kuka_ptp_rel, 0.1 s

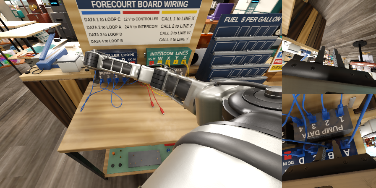R joints 65 25 -59 75 9 -85 72, 673 -255 171, 68 -47 -56, 57 82 0, 22. L joints 69 84 -55 129 68 -74 47, 445 329 242, 65 0 -76, 0 100 0, 27. Torso joints 443. Base. Head -40 43. Camera 104 -53 472, 56 -47 -68, -64 -77 0

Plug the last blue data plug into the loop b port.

R: PTP_REL {A1 -0.11, A2 0.02, A3 0.00, A4 0.40, A5 -0.06, A6 -0.32, A7 0.11}
R: GRIP(22.0)
